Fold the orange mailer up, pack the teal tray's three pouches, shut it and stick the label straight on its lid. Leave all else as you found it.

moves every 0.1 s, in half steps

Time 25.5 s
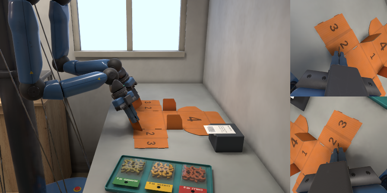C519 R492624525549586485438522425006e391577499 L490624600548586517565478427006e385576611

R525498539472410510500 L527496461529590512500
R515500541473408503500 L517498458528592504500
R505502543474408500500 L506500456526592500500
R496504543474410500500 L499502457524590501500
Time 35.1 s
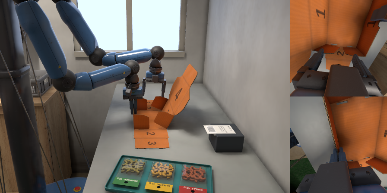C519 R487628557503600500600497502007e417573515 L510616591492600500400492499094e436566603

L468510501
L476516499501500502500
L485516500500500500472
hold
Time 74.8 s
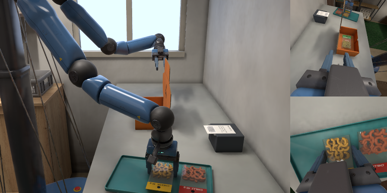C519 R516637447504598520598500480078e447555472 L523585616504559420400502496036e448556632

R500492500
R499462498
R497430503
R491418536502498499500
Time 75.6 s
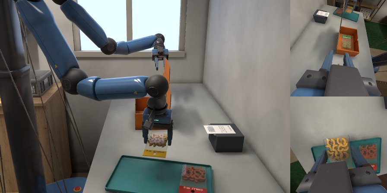C519 R512616468504598521599500484076e436566485 L523585616504559420400502496036e448556632

R474468630503494501500
R474470630503494501500
R474470630503492501500
R472468631504492500500
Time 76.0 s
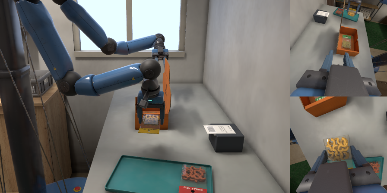C519 R507610492503598522599500488076e428571496 L523585616504559420400502496036e448556632

R472470631504492500500
R477474631503492501500
R482478633503492501500
R487488635504492500500
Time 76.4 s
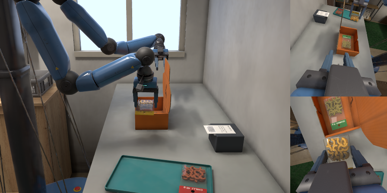C519 R501603524501597523600500495076e425572504 L523585616504559420400502496036e448556632

R496500636504492500500
R507516631503492501500
R519532629503494501500
R528544625504494498500
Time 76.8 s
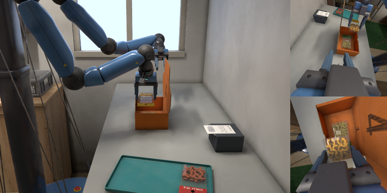C519 R502606553500597525600500500076e429569513 L523585616504559420400502496036e448556632

R530546613504494498500
R519530570502496499500
hold
R499500503
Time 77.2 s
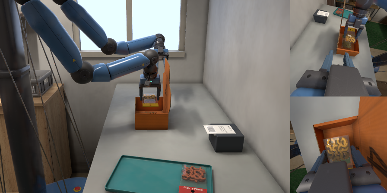C519 R506613568499597525600500503076e435566520 L524585617504559420400502496036e448556632

hold
hold
hold
R502498504
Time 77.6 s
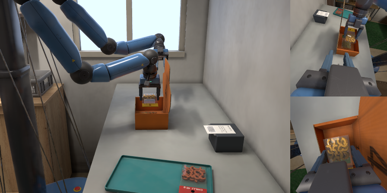C519 R506613568499597526600500503076e435566519 L523585616504559420400502496036e448556632

hold
hold
hold
R499552498496500500500
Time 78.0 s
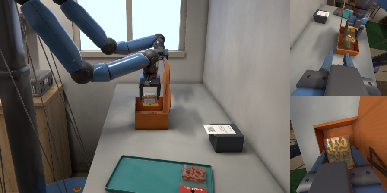C519 R506613569499597526600500503076e435566520 L523585616504559420400502496036e448556632

R499600498491500499500
R499596498
R500564500496500500516
R500534500
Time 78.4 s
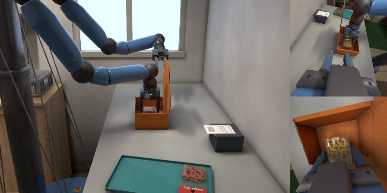C519 R506631569499598521600500503076e436565521 L524585616504559420400502496036e448556632

hold
hold
hold
hold
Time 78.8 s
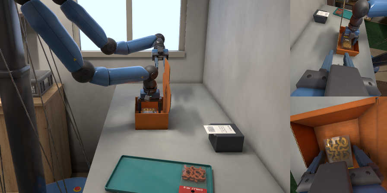C519 R506633569500598521600500503092e436565521 L523585616504559420400502496036e448556632

R500494500
R500462500503500501500
R498426496504500500500
R494406476506502498500
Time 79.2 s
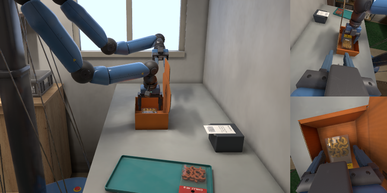C519 R507624568500597522600500503092e435566520 L524585617504559420400502496036e448556632

R491406452507504495500
R488432420502504490500
R487460392497506488500
R492476378495508487500
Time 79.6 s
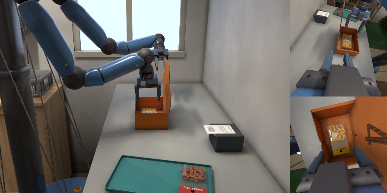C519 R504609552507597524600493499092e427570512 L523585616504559419400502496036e448556632

R500484376495508487460
R510490374493508488460
R519496375493510488460
R529502377495510487500
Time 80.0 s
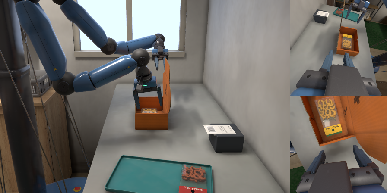C519 R506606528517596520599484494092e420573504 L523585616504559420400502496036e448556632

R533504378494508485500
R538506378494508485500
R538508378494510485500
R540508379494510485460
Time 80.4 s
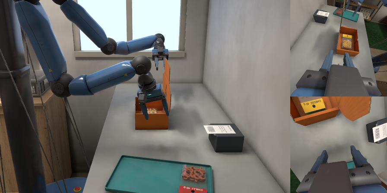C519 R515607498530594515595472488069e421573498 L523585616504559420400502496036e448556632

R540508379493508488460
R540508379493508488460
R540506379494508485460
R540506379494510485500
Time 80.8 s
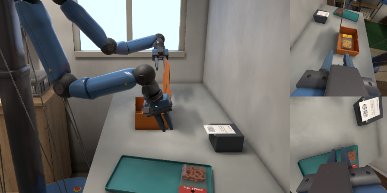C519 R524609472539591509591462484011e426571491 L523585616504559420400502496036e448556632

R538506378494510485500
R538506378494508485500
R537506387495508487500
R523504430496506491500
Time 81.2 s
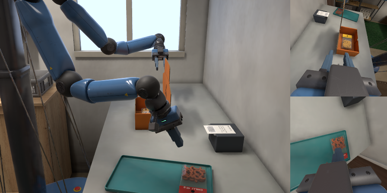C519 R532610446549587503586453479000e433566481 L523585616504559420400502496036e448556632

R507502475
hold
hold
hold
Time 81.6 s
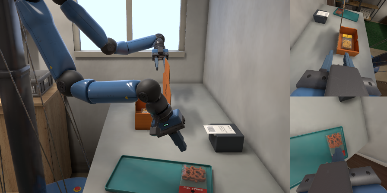C519 R533611443550586502585451479000e434566480 L523585616504559420400502496036e448556632

hold
R528538499
R556576500
R558586499
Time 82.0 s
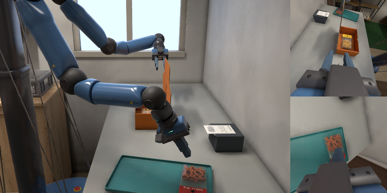C519 R537616443550586502585451479000e439562478 L523585616504559420400502496036e448556632

R543582499
R524564501
R507536501
R488514503499500503500
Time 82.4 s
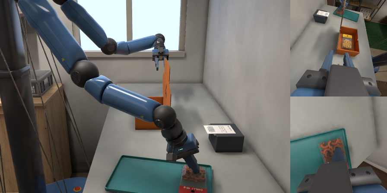C519 R546633443550586502585451479000e448555475 L524585616504559420400502496036e448556632

R468506507500500506500
R448506511500500511500
R428506515500500515500
R415508519500500520500
